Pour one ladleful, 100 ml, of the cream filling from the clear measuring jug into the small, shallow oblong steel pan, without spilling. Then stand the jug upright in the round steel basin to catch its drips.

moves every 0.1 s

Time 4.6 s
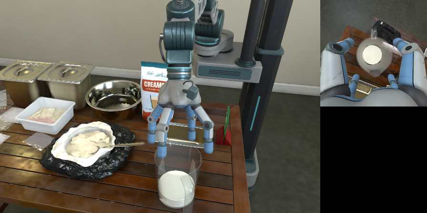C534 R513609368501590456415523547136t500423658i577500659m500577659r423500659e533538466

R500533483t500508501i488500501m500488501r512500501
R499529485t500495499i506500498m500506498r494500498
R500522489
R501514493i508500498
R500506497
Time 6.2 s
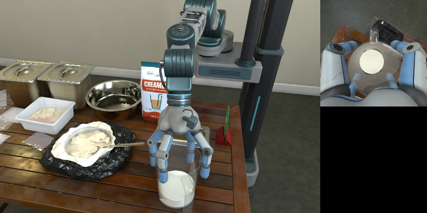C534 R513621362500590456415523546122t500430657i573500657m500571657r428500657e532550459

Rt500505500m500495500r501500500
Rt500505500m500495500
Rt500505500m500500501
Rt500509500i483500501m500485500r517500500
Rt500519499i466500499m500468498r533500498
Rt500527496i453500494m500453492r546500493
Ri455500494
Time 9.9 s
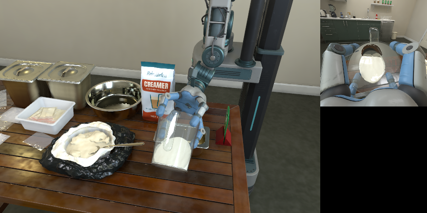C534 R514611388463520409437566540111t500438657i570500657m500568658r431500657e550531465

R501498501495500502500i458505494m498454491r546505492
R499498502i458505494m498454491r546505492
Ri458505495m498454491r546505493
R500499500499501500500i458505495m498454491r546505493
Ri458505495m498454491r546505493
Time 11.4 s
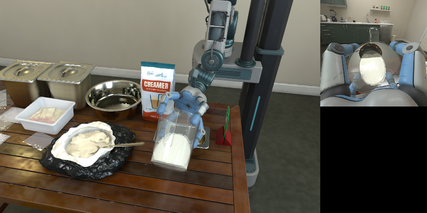C534 R514611389462514408436567537111t500438657i569500657m500568658r431500657e550533464

Ri459506495m497454491r546506492
Ri459506495m497454491r546506492
Ri459506495m497454491r546506493
Ri459506495m497454491r546506493
Ri459507495m497454491r546506493
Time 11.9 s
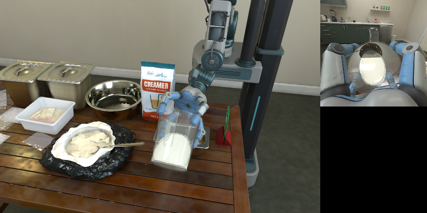C534 R514611389462514408436567537111t500438657i569500657m500568658r431500657e550533464

Ri459507495m497454491r546506492
Ri459507495m497454491r546507492
Rt500521498i459507495m497454491r546507492
Ri459507495m497454491r546507493
Ri459507495m497454491r546507493
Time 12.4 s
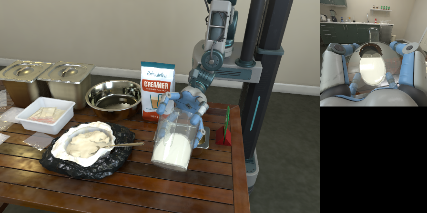C534 R514611389462514408436567537111t500438657i569500657m500568658r431500657e550533464

Ri459507495m497454491r546507493
R500497501498500501500i460507495m497454491r546507493
R500496501497500501500i460507495m497454491r546507493e496500502
R500496502496500501500i460507495m497454491r546507493e495502500
R500495503494500502500t500521499i460507495m497454491r546507493
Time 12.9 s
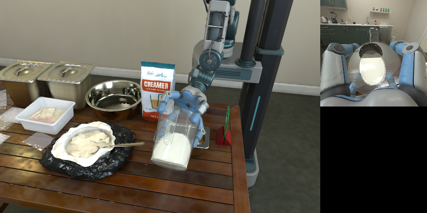C534 R514610389462511408435568535111t500438657i569500657m500568658r431500657e549533464

R501496503493500502500i460507495m497454491r546507492
R501497503494500502500i460508495m497454491r546507492
R500496503494500502500i460508495m496454491r546507492
R500497503494500501500i460508495m496454491r546508492
R501497502495500501500i460508495m496454491r546508492
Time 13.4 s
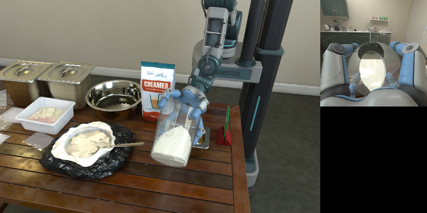C534 R514608390462500408433569528111t500438657i569500657m500568658r431500657e548537461

R501497502497500501500i460508495m496454491r546508492
R501497501498500501500i460508495m496454491r546508492
R499498501498500501500t500520498i460508495m496454491r546508492
R499499501498500501500i460508495m496454491r546508492
R500499501i460508495m496454490r546508492
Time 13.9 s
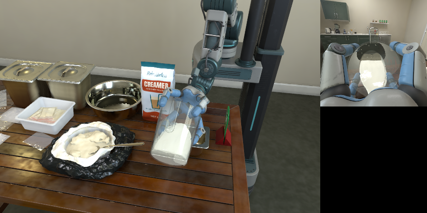C534 R514607391462497408432569525111t500438657i569500657m500568658r431500657e548539461

R501499501498500500500i460508496m496454491r546508493
R501498501i461508495m496455491r546508492
R500499501498500501500i461508496m496456492r545508493
R500498501i461509495m496455491r546508492
R500498501498500501500i461509495m496455491r546508492
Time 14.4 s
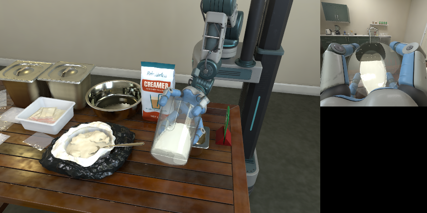C534 R514607391462494408432569524111t500438657i569500657m500568658r431500657e547540460

Ri461509495m496455491r546508492
R500499501498500500500i461509495m496455491r546509492
Ri461509496m496455492r546509493
R501499501i461509496m496455492r546509493
R501498501498500501500t500519499i461509496m496455492r546509493
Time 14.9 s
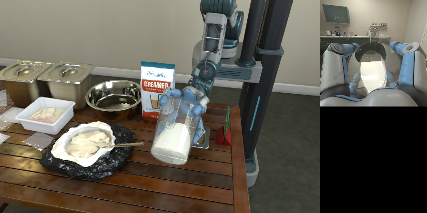C534 R514607391462493408432570523111t500438657i569500657m500568658r431500657e547541460

Ri461509496m496455491r546509492
Ri461509496m496455491r546509492
Ri461509496m496455491r546509492
R500499501499500500500i461509496m496455491r546509492
Ri462509496m495455491r546509492
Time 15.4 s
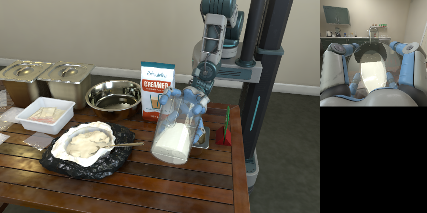C534 R514607392462491408431570522111t500438657i569500657m500568658r431500657e547541460

Ri462509496m495455491r546509492
Ri462510496m495455491r546509492
Ri462510496m495455491r546509492
Ri462510496m495455491r546509492
Ri462510496m495455491r546509492
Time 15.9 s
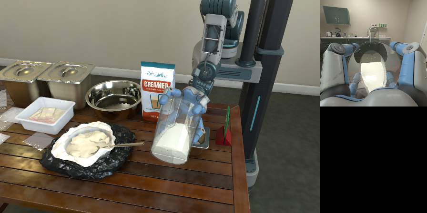C534 R514607392462491408432570522111t500438657i569500657m500568658r431500657e547541460

Ri462510496m495455491r546510492
Ri462510496m495455491r546510492
Ri462510496m495455491r546510492
Ri462510496m495455491r546510492
Rt499518499i462510496m495455491r546510492
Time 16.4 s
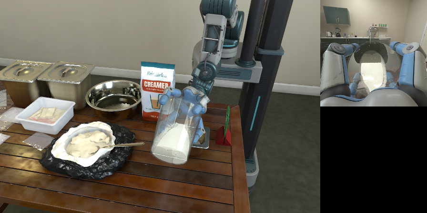C534 R514607392462491408432570522111t500438657i569500657m500568658r431500657e547541460

Ri462510496m495455491r545510492
R500499500i462510496m495455491r546510492
R500500499502500500500i462510496m495455491r546510492
R499501498504500499500i462510496m495455491r545510492
R499501497506500498500i462511496m495455491r545510493
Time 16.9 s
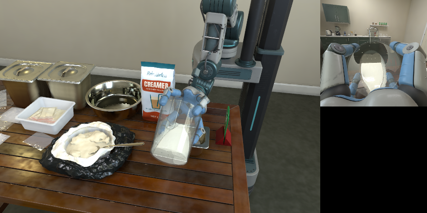C534 R514607391462494408432569524111t500438657i569500657m500568658r431500657e547540460

R499503497508500497500i463511496m495455491r546510492
R499503496509500497500i463511496m495455491r546510492
R499503496510500497500i463511496m495455491r546510492
R498503496510500498500i463511496m495455491r545510492
R499502497509500498500i463511496m495455491r545511492
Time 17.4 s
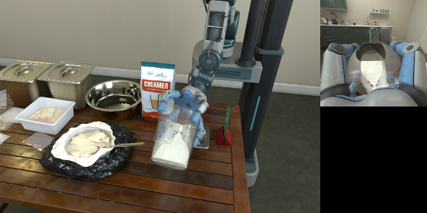C534 R514610389462512408435567536111t500438657i569500657m500568658r431500657e549533464

R499501497509500497500i463511496m494455491r546511492
R499498497510500497500i463511496m494455491r546511492
R497493497511500497500i463511496m494455491r546511492
R495485500511500496500t499517499i463511496m494455491r545511492
R485472508511501496500t499517499i463511496m494455491r545511492
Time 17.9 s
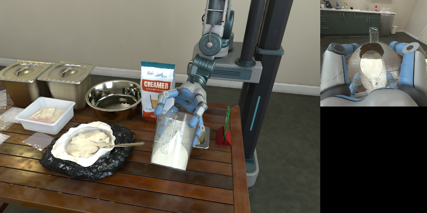C534 R512608387463532413439563549111t500438657i569500657m500568658r431500657e549523474

R476462517510502497500t499517499i463511496m494455491r545511492
R469458523508502497500t499517499i463511496m494455491r546511492
R467460525506502497500t499517499i463511496m494455490r545511492
R465463527505502498500t499517499i463512496m494455490r545511492
R465465530505501498500t499517499i463512496m494456491r545511492
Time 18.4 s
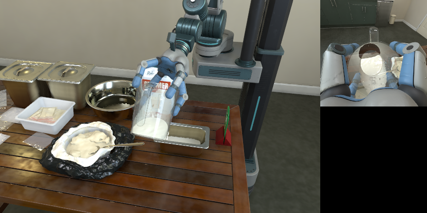C534 R497589399462547421445557561111t500438657i569500657m500567658r431500657e545511500

R465468533506501498500t499517499i464512496m494457492r545511492
R464470535507501498500i464512497m494457492r545511493
R464474537508500497500t499517499i464512496m494456491r545511492
R463478538509499497500t499517499i464512496m494456491r545512492
R462482540511499496500t499517499i464512496m494456491r545512492
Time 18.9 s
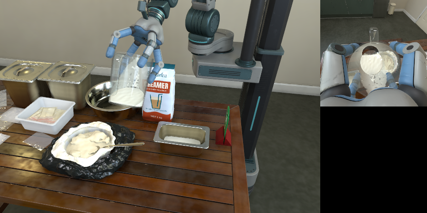C534 R479576418464560429447550569111t500438657i569500657m500568658r431500657e541509518

R462487540512499496500t499517499i464512496m494457491r546512492
R461493541513499496500i464512497m494457492r545512493
R462500542514499495500i464512497m494457492r545512493
R466507543514498495500t499517499i464512496m494456491r546512492
R472514545514498495500t499517499i464512497m494456491r546512492
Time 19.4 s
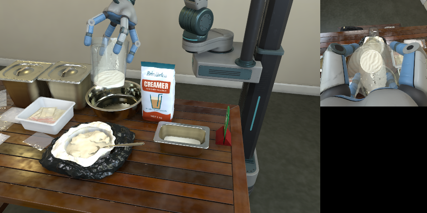C534 R460574440472579445449536578111t500438657i569500657m500568658r431500657e531510523

R481521546512499496500i464512497m494456492r546512492
R490526546510500497500i464512497m493457492r545512493
R499529545509500498500t499517499i464512496m493457491r545512492
R503529542507500498500i464512497m493456492r546512492
R505527534505500498500i464512497m493456492r546512492
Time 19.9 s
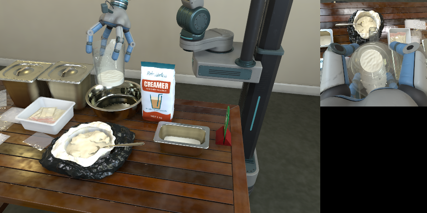C534 R455588464477589460449524583111t500438657i569500657m500568658r431500657e527510528

R505523526504500499500t499517499i464512497m493456491r546512492
R505517517t499517499i464512497m493456491r546512492
R503511509t499517499i465512497m493456491r546512492
R501505504t499517499i465512497m493456491r546512492
Rt499517499i465512497m493456491r545512492
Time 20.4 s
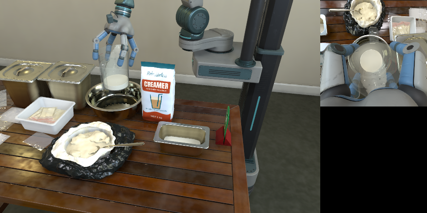C534 R457596472478590463449522583111t500438657i569500657m500567658r431500657e528509530

R501499501501500499500t499517499i465512497m493456491r546512492
Rt499517499i465512497m493456491r546512492
Rt499517499i465512497m493456491r546512492
Rt499517499i465512497m493457491r546512492
Rt499517499i465512497m493457491r546512492
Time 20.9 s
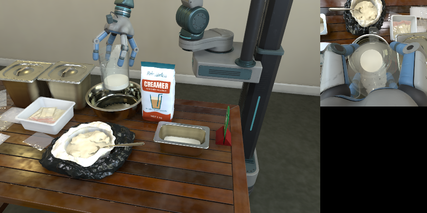C534 R457597472479591464449521584111t500438657i569500657m500567658r431500657e528509530

R500500500t499516499i465512497m493456491r545512492
R500506500t499516499i465512497m493456491r546512492
R500513501t499517499i465512497m493456491r546512492
R500525501501499500500t499517499i465512497m493456491r546512492
R500534502502498500500t499517499i465512497m493457491r546512492
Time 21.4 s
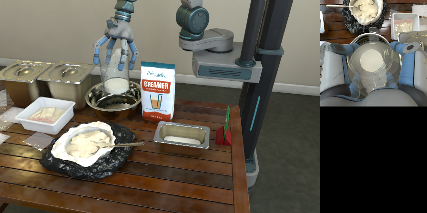C534 R457602472479591464449521583111t500438657i569500657m500567658r431500657e525510529

R501536501t499516499i465512497m493457491r546512492
R501532501t499516499i465512497m493456491r546512492
R501525501t499517499i465512497m493456491r546512492
R500517500t499517499i465512497m492456491r546512492
R501511500t499517499i465512497m492457491r546512492
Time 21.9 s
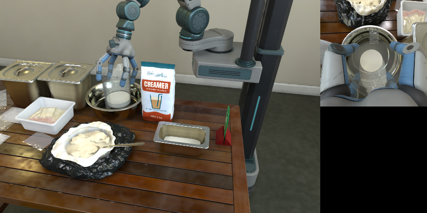C534 R457618472479591465448520583111t500438657i569500657m500567658r431500657e517512524

R501506500t499516499i465512497m492457491r546512492
R500503501t499516499i465512497m492456491r545512492
R500500501t499516499i465512497m492456491r546512492
Rt499517499i465512497m492456491r545512492
Rt499517499i466512497m492456491r545512492
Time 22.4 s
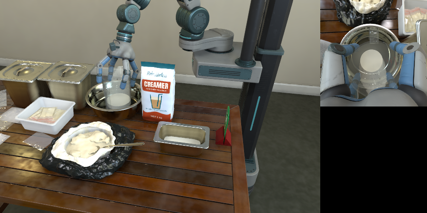C534 R457620473479591465448520583111t500438657i569500657m500567658r431500657e516513524

Rt499516499i466512497m492456491r545512492
Rt499516499i466512497m492457491r546512492
Rt499516499i466512497m492457491r546511492
R501500500t499516499i466512497m492456491r545512492
Rt499516499i466512497m492456491r545512492
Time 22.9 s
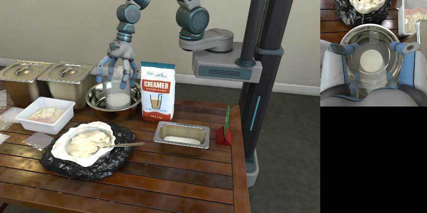C534 R457620473479591465448520583111t500438657i569500657m500567658r431500657e516513524

Rt499516499i466512497m492457491r545512492
Rt499516499i466512497m492457491r545511492
Rt499516499i466512497m492457491r545512492
Rt499516500i466509498m494458492r545509493
R500500500t500507500i484504501m496480499r521504500
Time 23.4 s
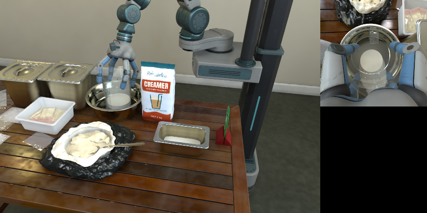C534 R457620473479591465448520583111t500438657i570500657m500567658r431500657e516513524

Rt500499500i501500500m500501500r499500500
Rt500498500i502500500m500502500r498500500
Rt500496500i504500500m500504500r496500500
Rt500485500i510500500m500511500r489500500
Rt500480499i515500500m500517499r483500499
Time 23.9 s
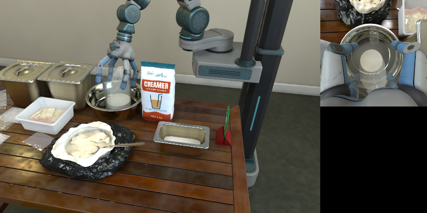C534 R457620472479591465448520583122t500432657i575500657m500573658r426500657e516513524

Rt500486500i510500501m500511500r489500500
R500500500t500495500i502500501m500503500r498500500
hold
hold
Ri498500500r502500500
